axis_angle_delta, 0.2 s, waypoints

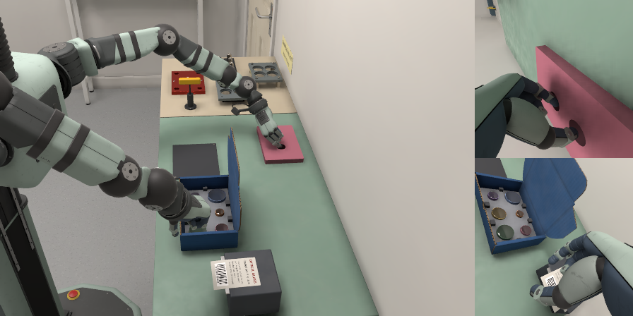R 487 -156 187, -19 5 -98, 67 73 -10, 22, tips 13 15 104, 13 63 105, 6 37 63, -9 34 55. L 648 424 23, 60 24 -76, -25 96 11, 23, tips 13 -15 105, 13 -63 105, 5 -37 62, -8 -33 56. Base. Camera 666 -789 878, -10 78 -61, 99 15 3

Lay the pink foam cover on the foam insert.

right position: 0.0 0.0 0.0; gripper: 2.2; index: 0.0 -0.1 0.0; middle: 0.0 0.0 0.0; ring: 0.0 0.0 0.0
left position: 0.0 0.0 -0.8; gripper: 1.4; thumb: 0.0 -0.4 -0.1; index: 0.0 0.4 0.0; middle: 0.0 0.0 -0.1; ring: 0.0 0.0 -0.1
base: 0.0 0.0 0.0
